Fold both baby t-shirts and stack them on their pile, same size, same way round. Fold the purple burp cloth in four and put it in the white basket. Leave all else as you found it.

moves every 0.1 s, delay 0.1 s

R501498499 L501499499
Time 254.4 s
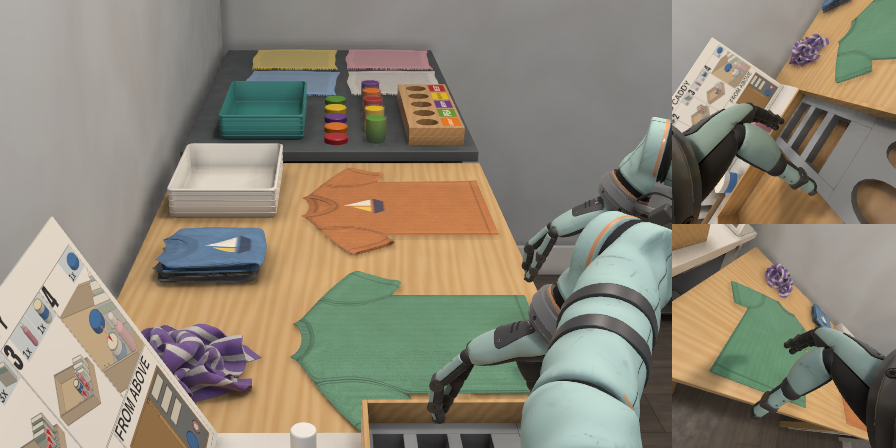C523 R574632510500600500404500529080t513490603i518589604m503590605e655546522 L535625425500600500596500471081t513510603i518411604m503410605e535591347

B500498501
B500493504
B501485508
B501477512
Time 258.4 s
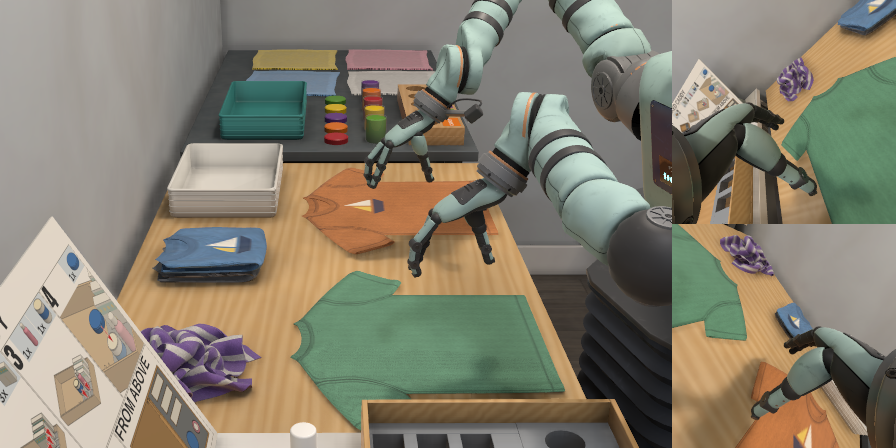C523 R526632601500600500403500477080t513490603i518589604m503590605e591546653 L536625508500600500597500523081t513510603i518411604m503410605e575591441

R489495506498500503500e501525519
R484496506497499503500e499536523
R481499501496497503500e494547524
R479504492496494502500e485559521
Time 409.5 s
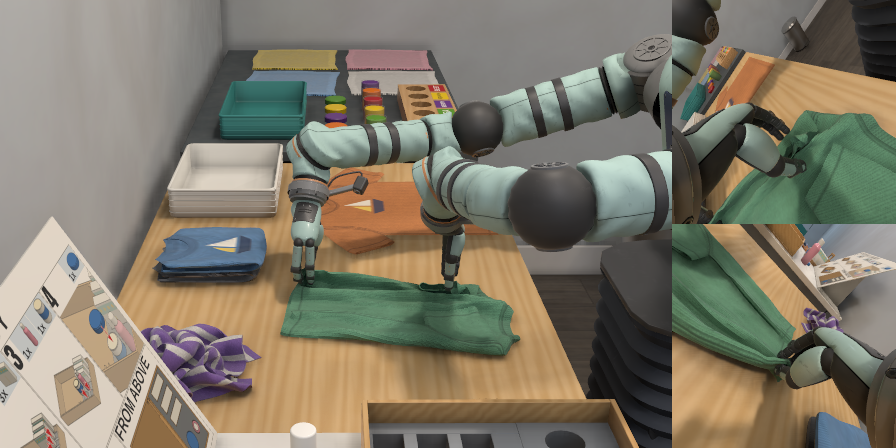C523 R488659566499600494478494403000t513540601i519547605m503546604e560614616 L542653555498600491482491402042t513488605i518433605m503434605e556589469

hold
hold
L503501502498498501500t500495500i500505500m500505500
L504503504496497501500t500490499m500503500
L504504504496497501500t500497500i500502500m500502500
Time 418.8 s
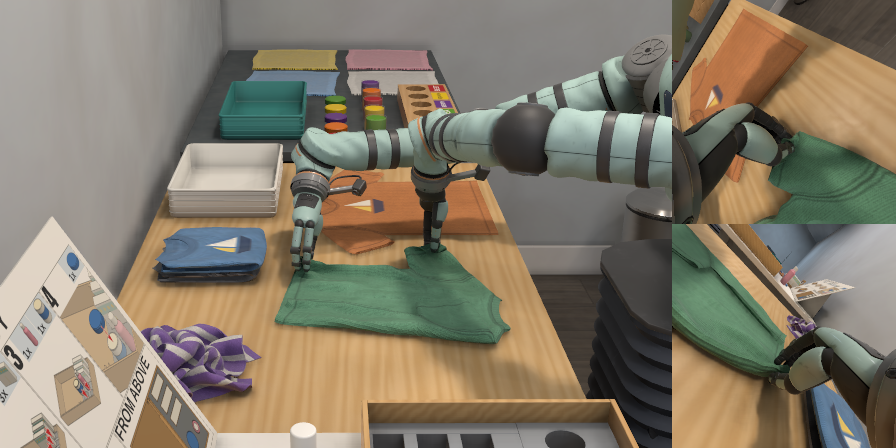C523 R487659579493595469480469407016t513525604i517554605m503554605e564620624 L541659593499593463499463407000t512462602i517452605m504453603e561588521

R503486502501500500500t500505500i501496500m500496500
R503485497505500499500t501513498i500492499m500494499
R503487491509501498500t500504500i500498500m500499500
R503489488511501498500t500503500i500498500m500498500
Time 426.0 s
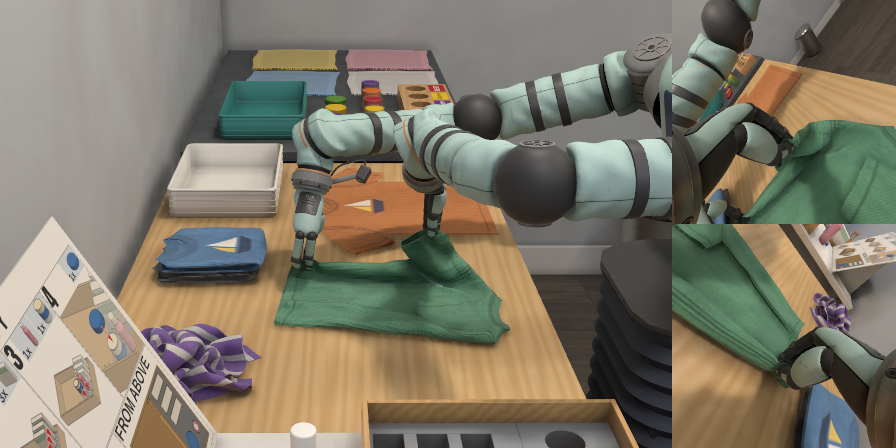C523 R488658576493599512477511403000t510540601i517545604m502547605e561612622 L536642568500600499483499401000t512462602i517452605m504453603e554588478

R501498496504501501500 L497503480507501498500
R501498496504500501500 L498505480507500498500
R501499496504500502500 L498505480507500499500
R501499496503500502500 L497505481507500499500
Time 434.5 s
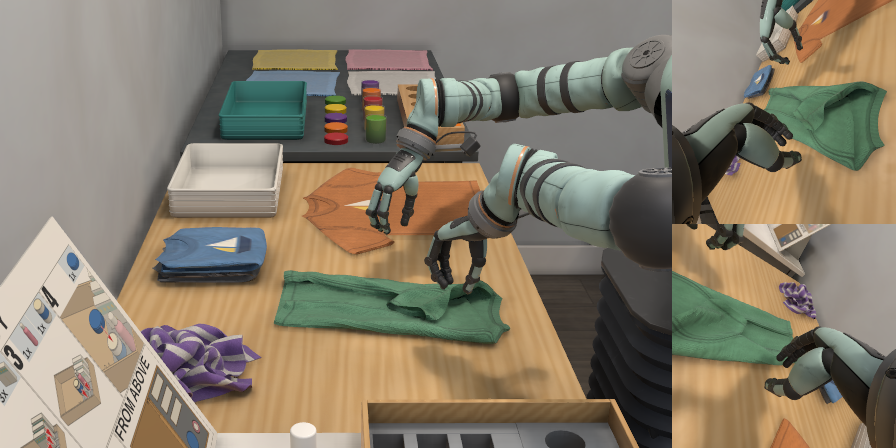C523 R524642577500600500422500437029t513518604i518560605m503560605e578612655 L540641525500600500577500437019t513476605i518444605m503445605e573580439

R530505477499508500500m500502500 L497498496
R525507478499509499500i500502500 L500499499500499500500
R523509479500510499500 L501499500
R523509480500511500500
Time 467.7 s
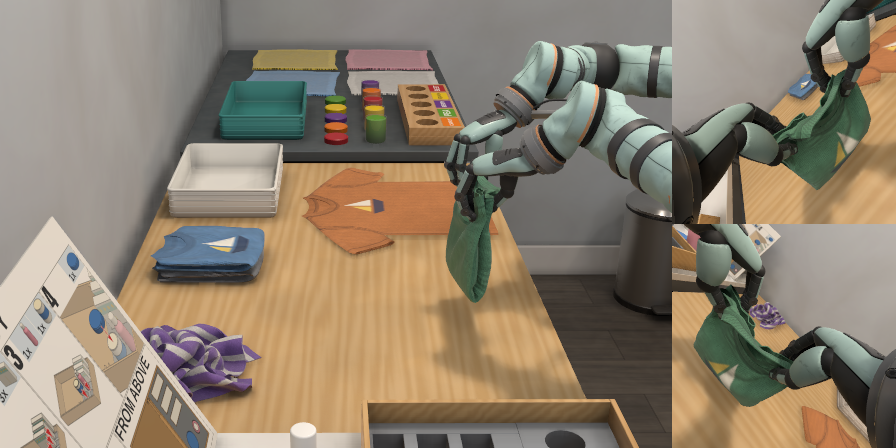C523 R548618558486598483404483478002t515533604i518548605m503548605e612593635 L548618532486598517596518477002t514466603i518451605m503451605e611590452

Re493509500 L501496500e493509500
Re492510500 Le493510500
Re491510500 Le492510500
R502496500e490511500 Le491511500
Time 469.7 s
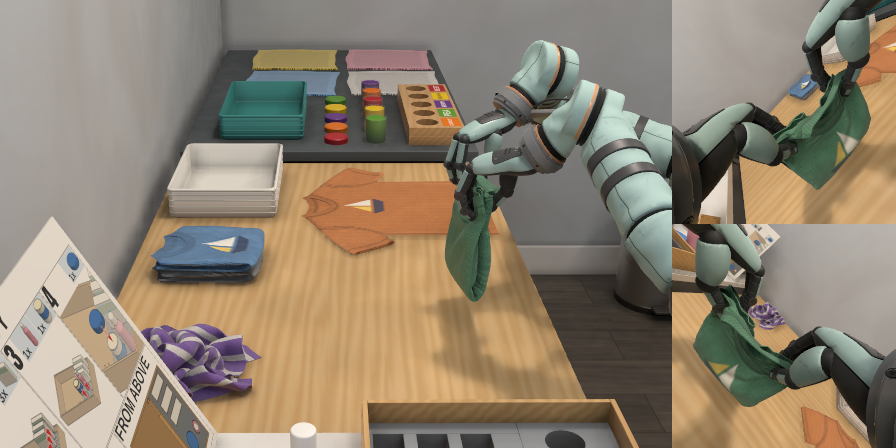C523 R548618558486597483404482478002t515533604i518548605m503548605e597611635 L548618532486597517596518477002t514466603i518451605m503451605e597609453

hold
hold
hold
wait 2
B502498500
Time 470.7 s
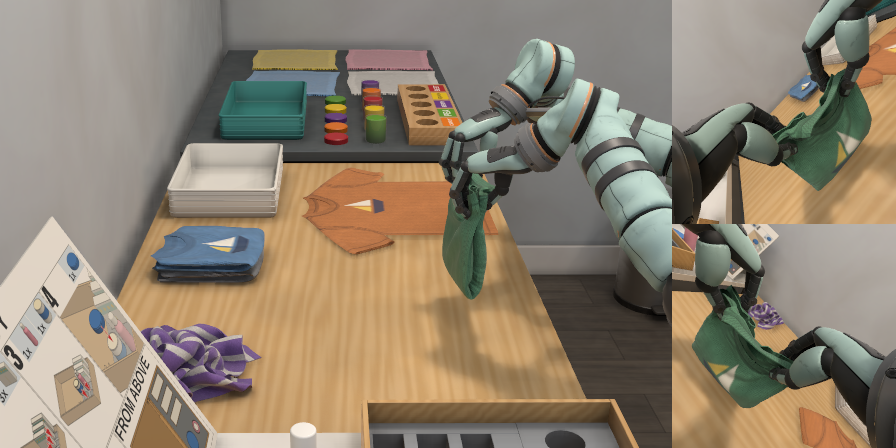C523 R545617560486598483404482478002t515533604i518548605m503548605e594612637 L545618533486597518596518477002t514466603i518451605m503451605e593609456

B542470500
B546466500
B550463500
B552462500
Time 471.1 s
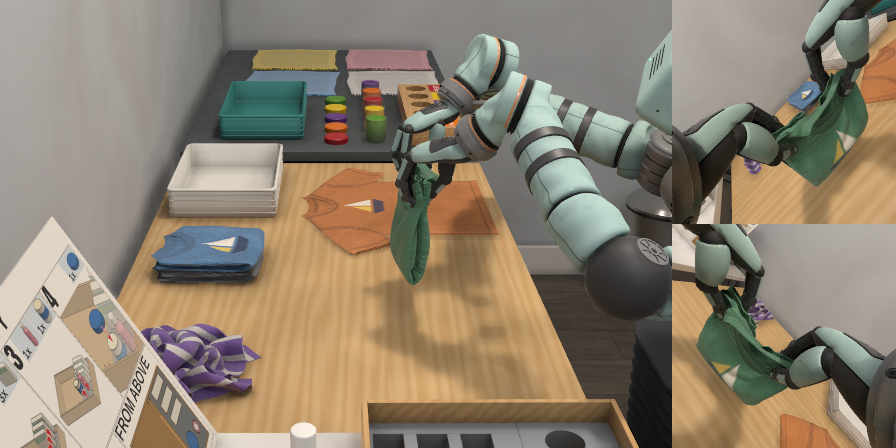C523 R527618573486598483404483478002t515533604i518548605m503548605e576612650 L527618547486597518596518477002t514466603i518451605m503451605e576609469

B552461500
B550463500
B547465500
B542469500
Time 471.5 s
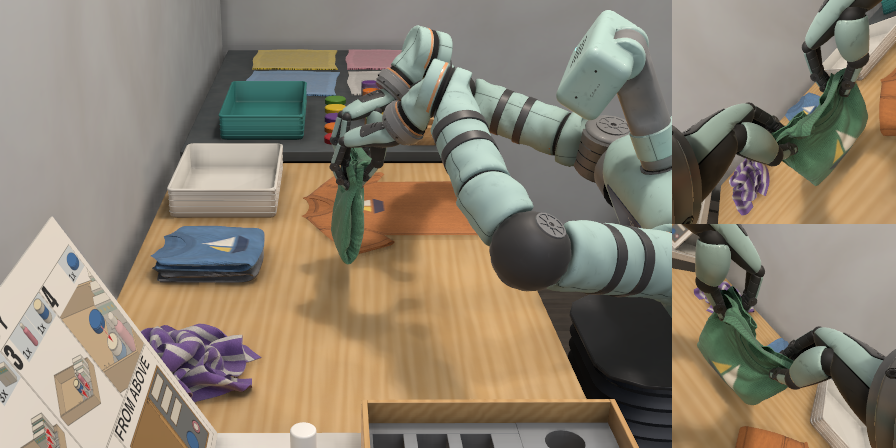C523 R504618591486598482404483478002t515533604i518548605m503548605e554612667 L504618564486598517596517477002t514466603i518451605m503451605e553609485

B536474500
B528479500
B520485500
B510493500
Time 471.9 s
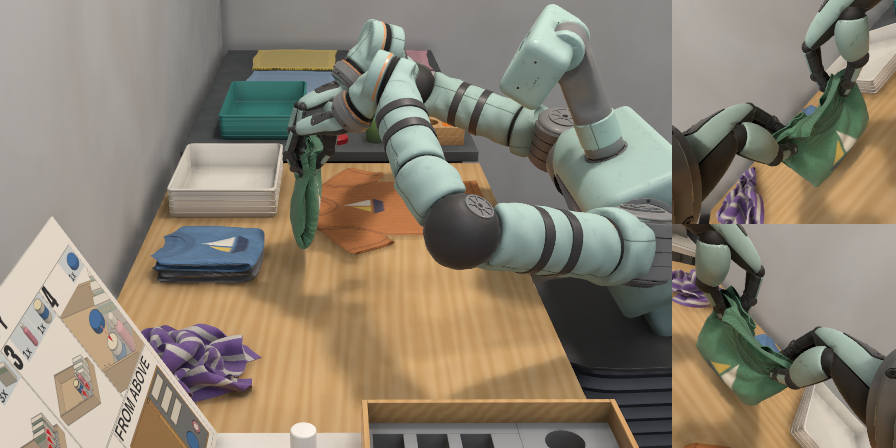C523 R488618603486598482404483478002t515533604i518548605m503548605e538611679 L488618577486598517596517477002t514466603i518451605m503451605e537609497

hold
hold
hold
hold
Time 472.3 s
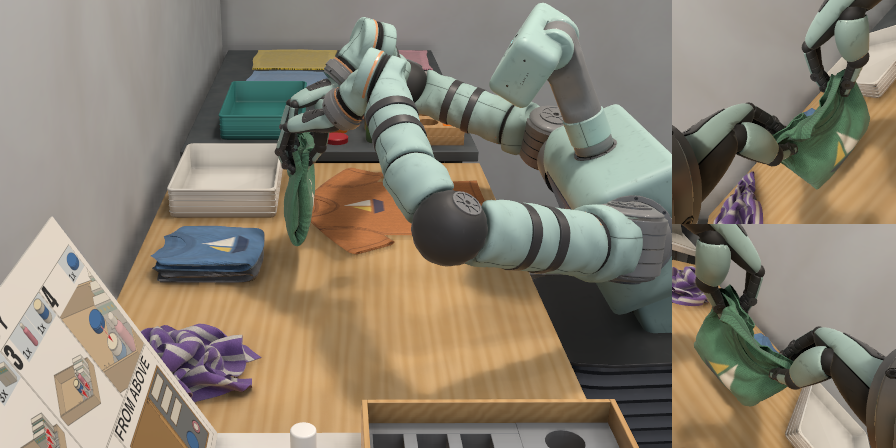C523 R486618604486597483404482478002t515533604i518548605m503548605e535611681 L486618578486597517596518477002t514466603i518451605m503451605e535609499

hold
hold
hold
hold
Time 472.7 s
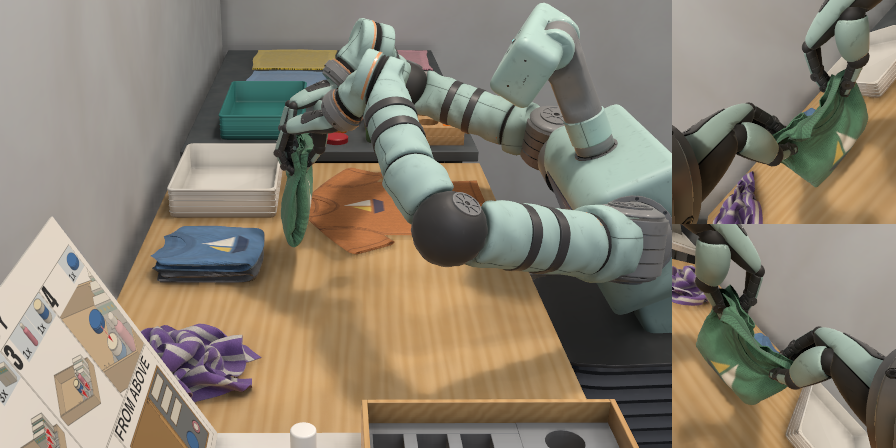C523 R485618604486598483404483478002t515533604i518548605m503548605e535612681 L485618578486598517596517477002t514466603i518451605m503451605e535609499

R502498500
hold
hold
hold
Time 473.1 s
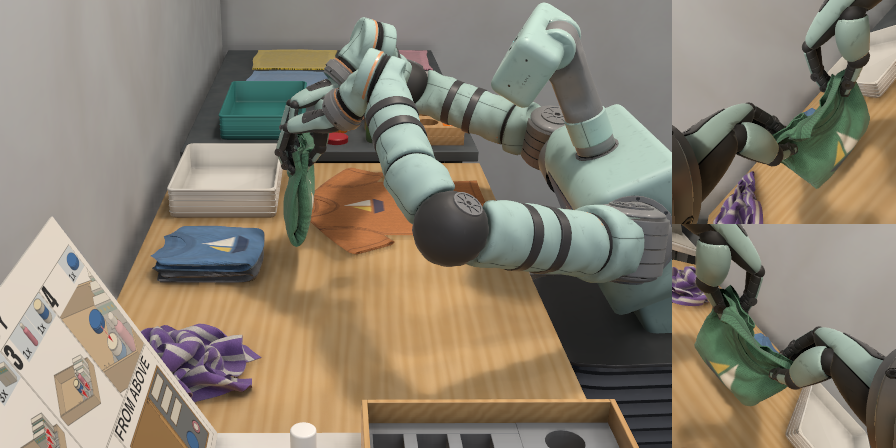C523 R486618604486598483404483478002t515533604i518548605m503548605e535612681 L486618578486598517596518477002t514466603i518451605m503451605e535609499

hold
hold
hold
R501497500 L502497500
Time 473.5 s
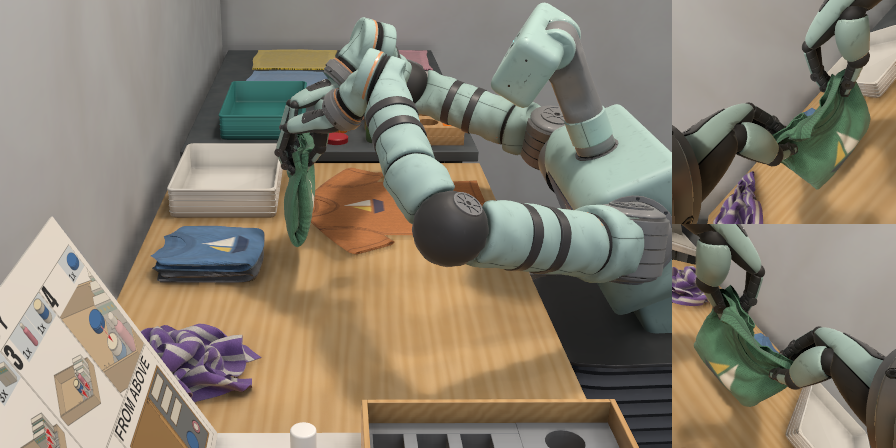C523 R486618604486598483404483478002t515533604i518548605m503548605e535612681 L486618578486598517596518477002t514466603i518451605m503451605e535609499

R502496500e496505497 L502496500e497504502
Re494508497 Le494508503
Re492511496 Le492512504
Re492511495 Le492512505
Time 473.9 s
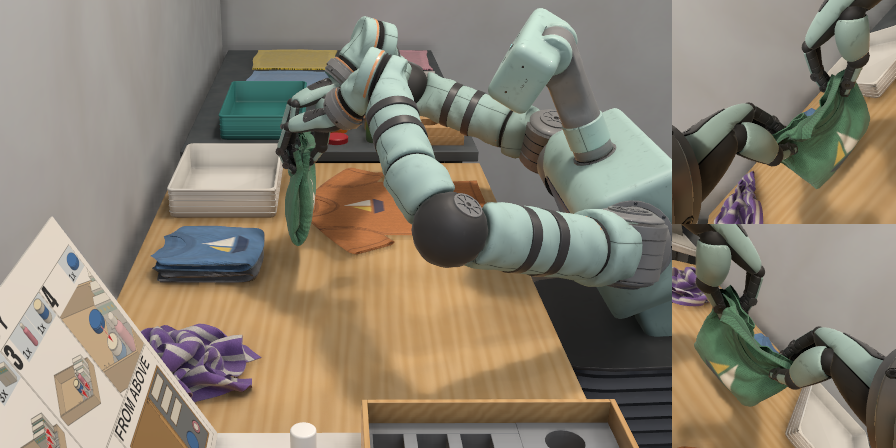C523 R486618604486598483404483478002t515533604i518548605m503548605e534613681 L486618578486598517596518477002t514466603i518451605m503451605e534610500

R502497500e492511495 L502496500e492511504
R502498500e493510496 L503497500e493510504
Re494509497 L501500500e494511504
L501498500
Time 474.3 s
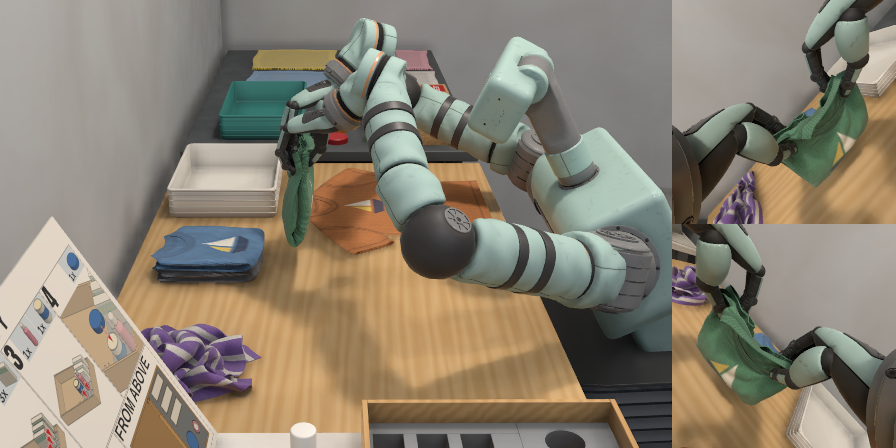C523 R486619604487598483404483478002t515533604i518548605m503548605e531617679 L486618578486598517596517477002t514466603i518451605m503451605e531615501

hold
hold
hold
hold
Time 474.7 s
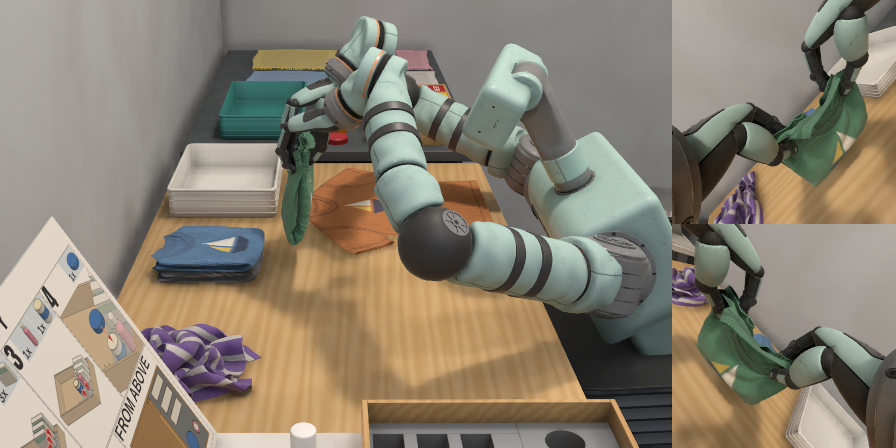C523 R486618604486597483404482478002t515533604i518548605m503548605e531617679 L486618578486597517596518477002t514466603i518451605m503451605e531615501

L500499500
hold
R501499500 L500498500
R494500501500500499500 L493500500500501499500
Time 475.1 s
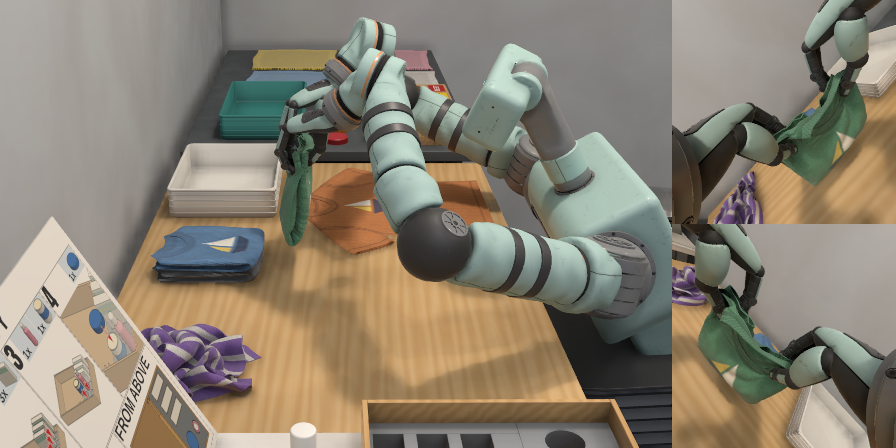C523 R486618604486598483404483478002t515533604i518548605m503548605e531617679 L486618578486598517596518477002t514466603i518451605m503451605e531615501

R486502502500501498500 L485502500500502498500
R483503502500501498500 L481503501500502497500
R484503502500501498500 L481502501500502497500t503470482
R485502502499501498500 L483502500501503498500
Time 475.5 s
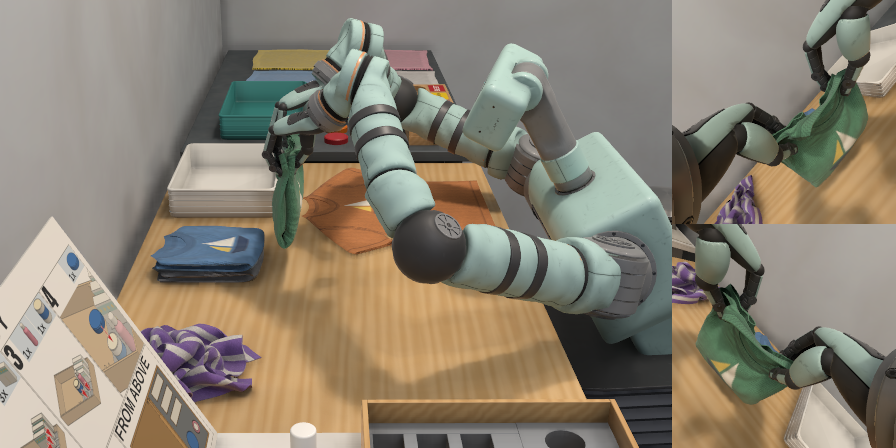C523 R480619605489598483403485479002t515533604i518548605m503548605e530619677 L480619578490598518596515475002t514466603i518451605m503451605e529617504

R485502502499501498500 L484502500501502498500
R486504501500500497500 L485503500500501498500
R487505501501500497500 L486505500499500497500
R487505500501500497500 L486505500499500497500
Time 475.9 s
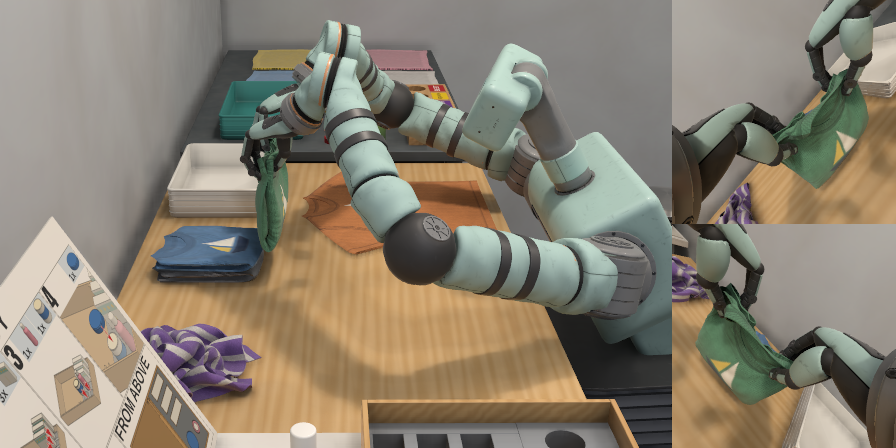C523 R473621606493598482403489480002t515533604i518548605m503548605e528620675 L472621578494598518595511472002t514466603i518451605m503451605e526619507

R488505500501500497500 L488505500499500498500
R492505500501500498500 L492506500499500498500
R496505499501500498500 L496506500499500498500
R498505500 L498505500499500498500
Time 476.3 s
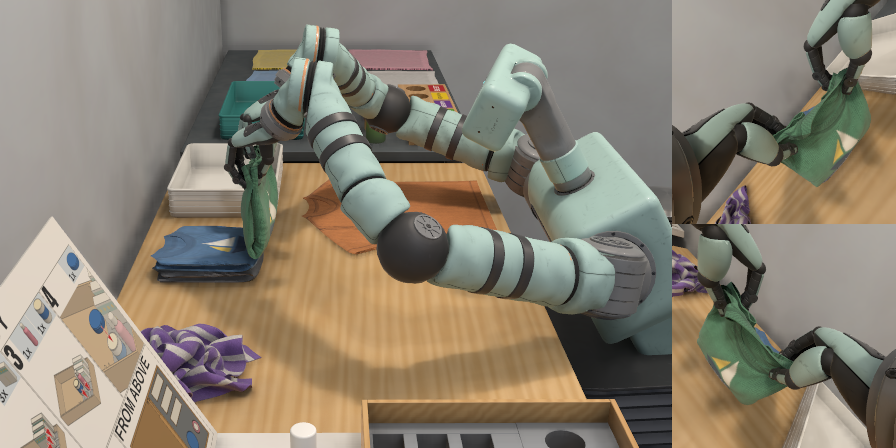C523 R468624606498599484402494480002t515533604i518548605m503548605e526621671 L467624579499599517596506472002t514466603i518451605m503452605e525621511

R496505500500500498500 L497505500499500498500
R490505501500500498500 L491504500500500498500
R485504500501500498500 L485503500500500498500
R482503500501500498500 L482503500499500498500
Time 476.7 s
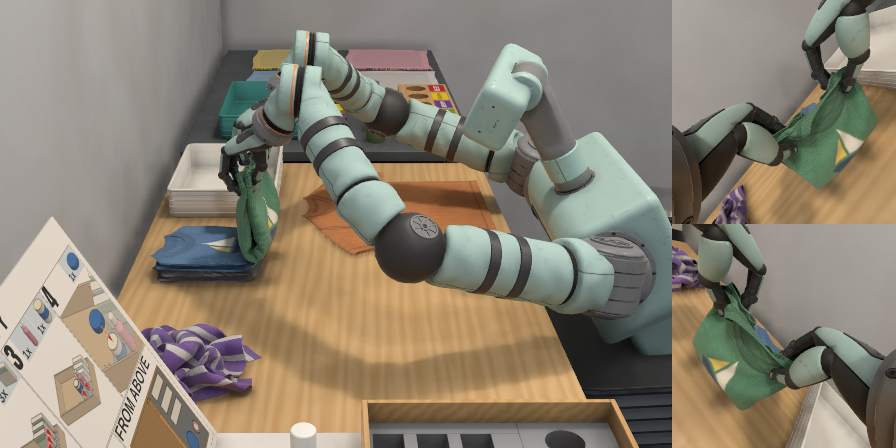C523 R465627606501599484402497480002t515533604i518548605m503548605e525623669 L464627579502599516596503472002t514466603i518451605m503452605e524622513

R482503500500500498500 L482503500499500498500
R483505500500500499500t500519492i498488495m500494498 L482506500
R483508500t501522490i498485494m500493497 L483508500
R483510500501500500500t502526487i499483492m501492496 L483510499499500500500
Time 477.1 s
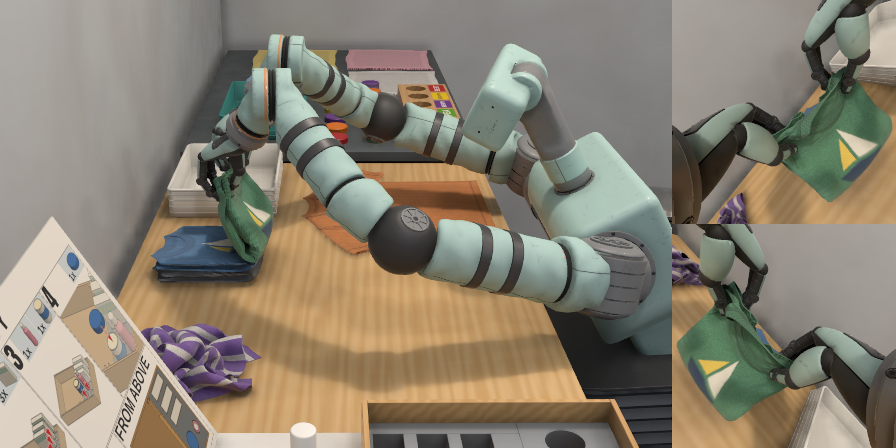C523 R457630606504599485402501480002t515533604i518548605m503548605e523623663 L455629579505599515596499472002t514466603i518451605m503452605e522622520

R484510500501501499500t502522490i500485494m501493497 L484510499499500499500
R487510500t503526487i501483492m501492496 L487510500
R490510500500500500500t504529485i503481491m500491496 L490510500
R492510500t502527486i498482492 L492510500500500500500
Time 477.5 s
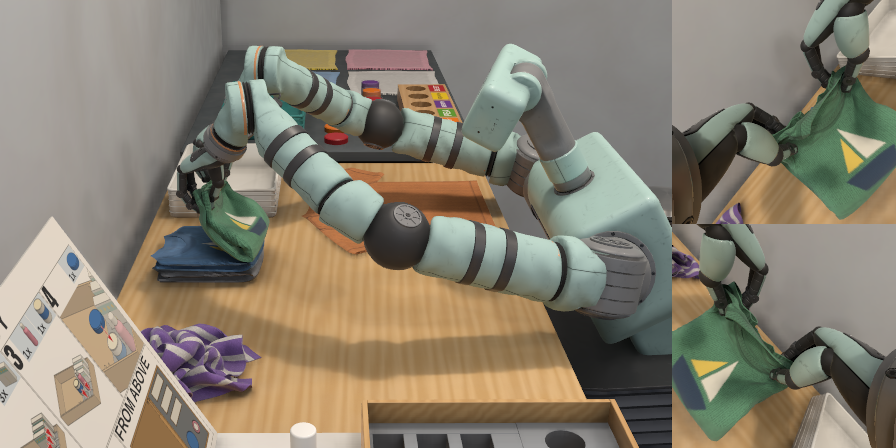C523 R449635606506599485402503480002t515533604i518548605m504547605e522625657 L448635579507599514596497471002t514466603i518451605m503452605e521623526

R492511500500500500500t500520491i495488495m500494497 L492510499
R492511500t500516494i499489496m500495498 L492511500500500499500
R492510500 L492511500
R493511500500500500500 L494511500
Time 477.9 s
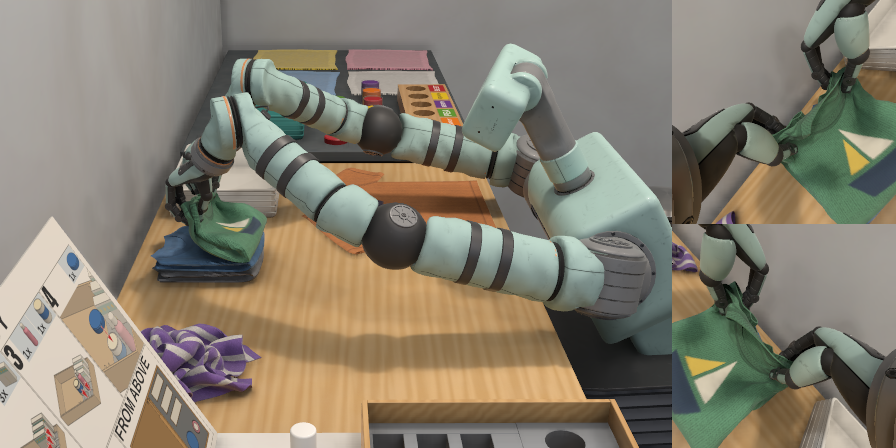C523 R445640606506599485402503480002t514533604i517548605m503547605e521627655 L443640579508599514596496471002t514466603i518451605m503452605e521625531

R494512500t501517493 L495512499
R494513500 L495512499
R495512500 L495511499
R497509501 L498509500
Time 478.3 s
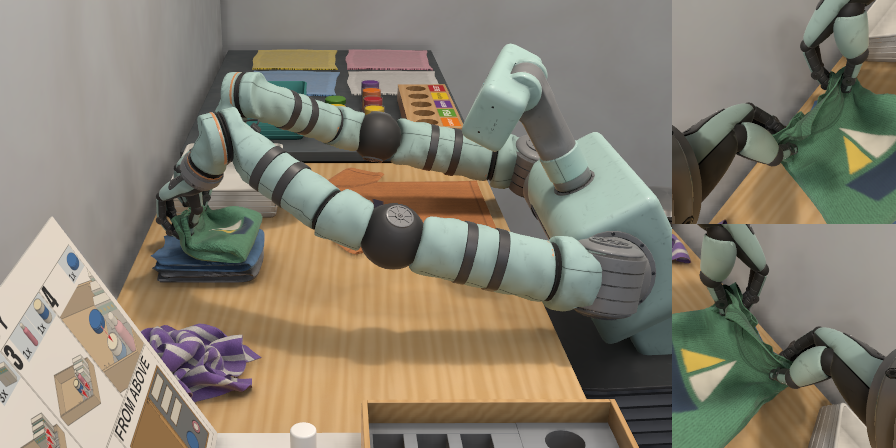C523 R441646606506599485402503480002t514533605i518548605m503548605e520629652 L439646579508599514596496471002t514466603i518451605m503452605e520627534

R499506501 L500506500
R500504500 L501505499
R501504500 L501505499
R501503500 L502503499
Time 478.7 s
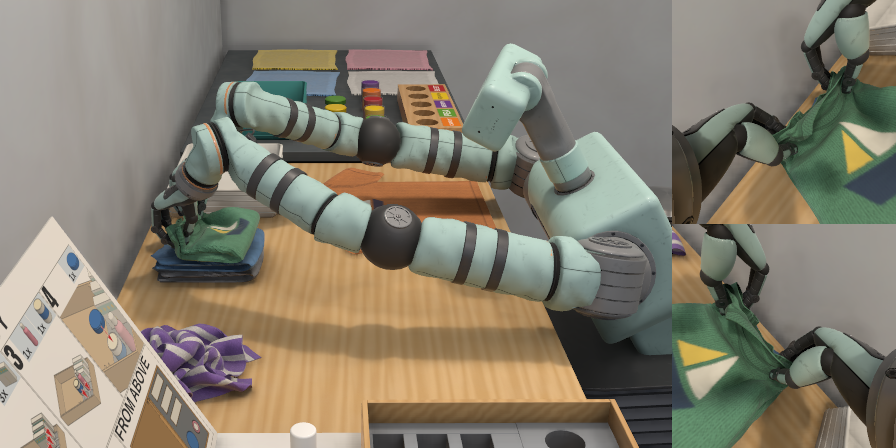C523 R439649606506599485402503480002t514533604i518548605m503548605e520631651 L437649579508599514596496471002t514466603i518451605m503451605e520628536

Rt501520491i499486494m501493496
Rt502524489i499484493m501492496
Rt502527486i499482491m501491495
Rt503531483i498479489m501489494
